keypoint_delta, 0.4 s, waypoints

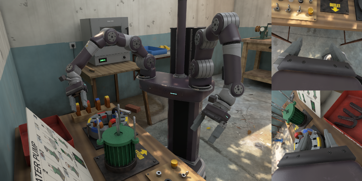R -288 383 847, 25 63 -74, -93 37 0, 49. L 255 456 691, -60 75 -27, -40 2 92, 94. Base. Camera 532, -2 35 94, 100 5 0

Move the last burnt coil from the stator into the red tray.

R544497515544515558551494500 L500500500500500500500500500 B500500500
